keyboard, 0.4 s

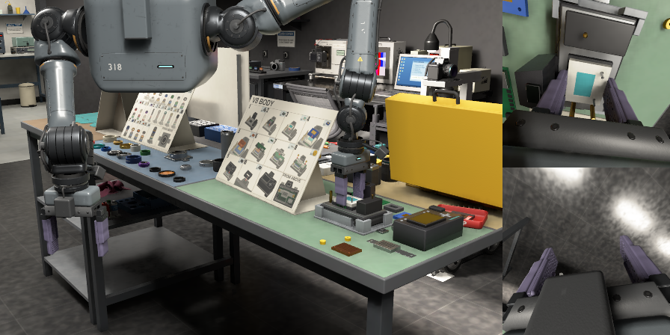R -351 436 1053, 0 100 0, -99 0 15, 94. L 245 452 1393, 0 100 0, -79 0 -61, 52. Base. Camera 1393, 0 26 97, 100 2 0

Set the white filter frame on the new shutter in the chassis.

L> z15
